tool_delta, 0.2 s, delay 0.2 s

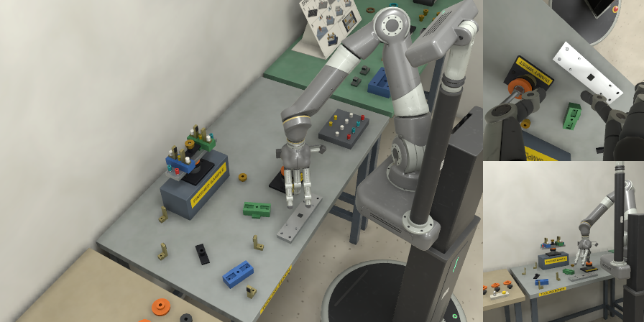R 102 1382 1328, -1 100 0, 4 0 -100, 65, tips 0 -45 176, 30 124 157, 0 43 178, -30 125 157. Base. Camera 1494, -4 69 72, 100 6 0

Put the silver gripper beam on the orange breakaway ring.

R507547521500500434501t500500500i500500500m500500500r500500500
